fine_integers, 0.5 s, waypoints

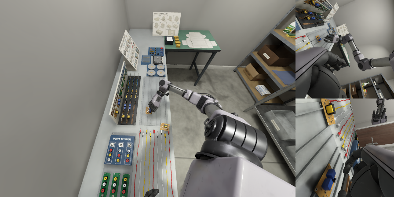R 394 -404 49, 52 38 -76, -49 87 10, 19, tips 15 23 109, 23 71 110, 5 44 75, -11 40 66, -27 38 59. L 65 53 235, -60 -77 22, -75 64 19, 96, tips 15 12 123, 26 -105 124, 5 -106 125, -16 -106 122, -40 -102 103. Base. Head -57 57. Camera 198 -59 805, 29 -46 -84, -84 -54 0
39417,-40436,4926,-5877,24023,3471,1946,1524,2259,10889,2305,7052,10962,500,4358,7461,-1132,4024,6577,-2706,3768,5923,6550,5319,23478,7184,-11719,5978,9600,1506,1199,12308,2592,-10543,12443,500,-10620,12530,-1612,-10637,12167,-3973,-10205,10317,0,0,0,-9992,9986

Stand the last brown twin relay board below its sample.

39125,-39227,3434,-5867,24031,3454,3371,1524,1315,11133,2405,7957,11263,500,4355,7420,-1153,4033,6535,-2710,3767,5930,6548,5311,23481,7184,-11718,5980,9600,1500,1195,12310,2592,-10540,12445,500,-10616,12531,-1612,-10640,12166,-3972,-10202,10319,5,-2,1,-9988,9986
